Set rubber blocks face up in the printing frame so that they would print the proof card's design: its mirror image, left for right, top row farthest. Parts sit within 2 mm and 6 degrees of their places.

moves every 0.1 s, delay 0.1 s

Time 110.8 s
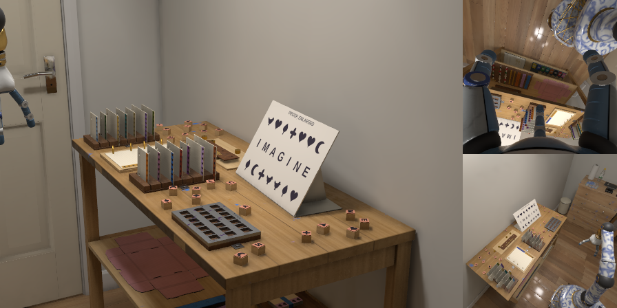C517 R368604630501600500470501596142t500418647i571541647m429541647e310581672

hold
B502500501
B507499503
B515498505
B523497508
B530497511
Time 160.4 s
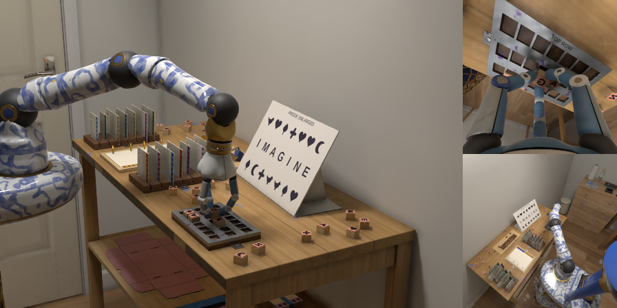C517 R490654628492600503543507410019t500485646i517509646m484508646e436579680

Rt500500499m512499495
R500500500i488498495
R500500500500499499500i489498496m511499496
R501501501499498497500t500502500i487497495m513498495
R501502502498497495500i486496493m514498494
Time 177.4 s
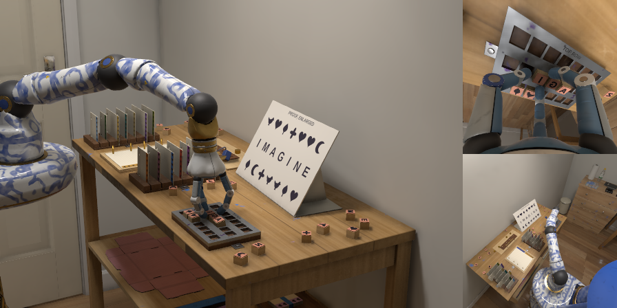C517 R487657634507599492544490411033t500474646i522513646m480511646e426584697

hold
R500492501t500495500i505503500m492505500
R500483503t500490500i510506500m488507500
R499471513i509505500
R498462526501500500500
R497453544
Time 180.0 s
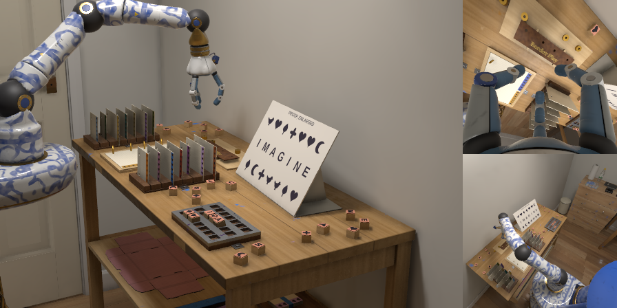C517 R483622775508600502551498414056t500464646i531518646m468518646e396556768

R497517567502499500500
R497529567502498499500
R498539566502498499500
R498546563503499499500
R499548555
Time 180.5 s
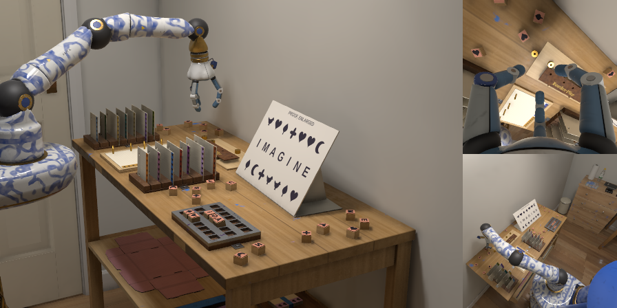C517 R482636810508600504553499415056t500464646i531518646m468518646e399570778

R499544539502499499500
R500537523
R500524510
R501513503
R501505500501500500500
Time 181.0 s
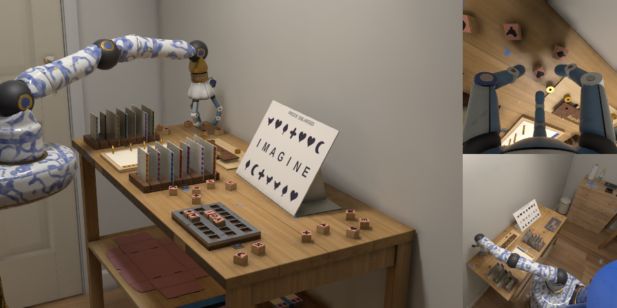C517 R481654825508599506554501416056t500464646i531518646m468518646e404587782

hold
hold
hold
R500501500t500505500i496498500m504498500
R500503499500501501500m508495500
R500505499t500505500i496498500m505497500
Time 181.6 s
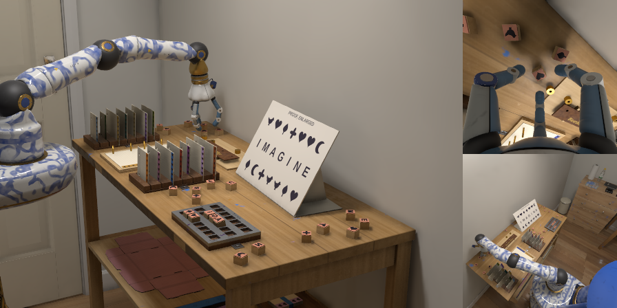C517 R481655825508599507554501416055t500465646i531518646m469518646e404587783

R501506499t500505500i496498500m504498500
R501506499499501500500t500504500i496498500m503499500
R501505499i496498500
R500505499t500503499i496498499m504498499
R500506499t500500501i500500501m499500500
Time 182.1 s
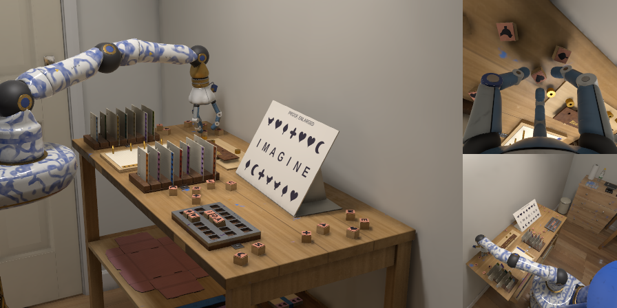C517 R482658824507600505553501415040t500473646i525514646m476514646e405589782

R500506500t500501500i499499500m501499500
R500505500t500499501i500500501m499500501
R500503500
hold
hold
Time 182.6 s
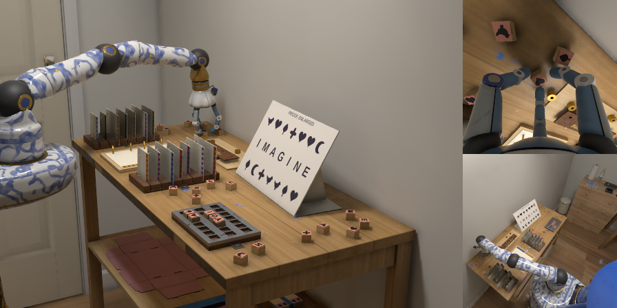C517 R482661824507600505553501415038t500473647i523514647m477513647e405590783

hold
Rt500505500i496497500m504498500
Rt500506500i495497500
Rt500506500i495497500m505497500
Rt500506500i495497500m505497500
Rm505497500
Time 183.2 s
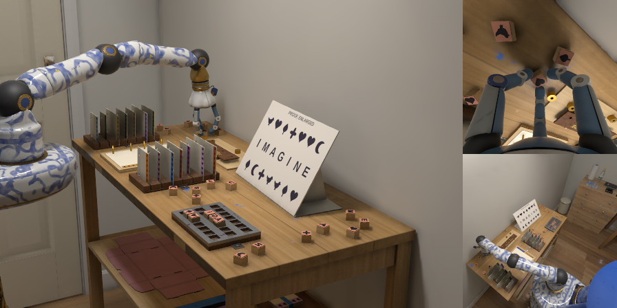C517 R482661824507600506553501415027t500479647i519511647m481511647e405590783

Rt500504498i495497498m504497498
Rt500507496i492495495m508495495
Rt500506497i494497496m506495496
Ri496498498
hold
